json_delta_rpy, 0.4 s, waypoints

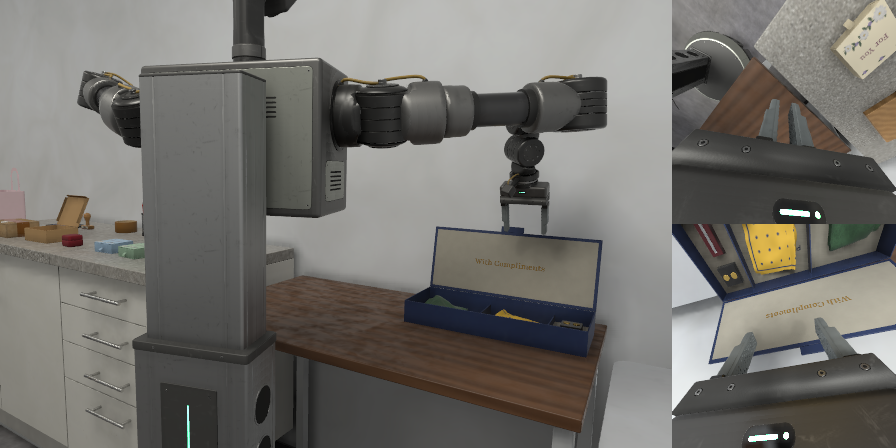R 522 -554 264, 30 -9 -95, 28 96 0, 82. L 410 370 253, 0 0 -100, 96 26 0, 15. Base. Camera -836 -440 420, 95 28 -12, 28 -96 2

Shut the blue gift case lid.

{"right": {"position": {"x": 63.2, "y": 29.1, "z": 21.1}, "rotation": {"roll": -1.8, "pitch": -5.7, "yaw": 0.2}}, "left": {"position": {"x": 0.1, "y": 0.0, "z": 0.0}}}
